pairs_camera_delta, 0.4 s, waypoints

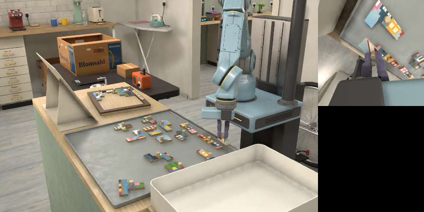R 217 91 1099, 1 97 26, -99 -2 12, 11. Base. Camera 1417, -2 -93 -36

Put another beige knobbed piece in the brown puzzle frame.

position x=-70 y=-39 z=+74 rotation rx=+0.5 ry=+22.3 rz=+8.6 grip=-11 | base forward=+0 left=+0 turn_left=+0.0
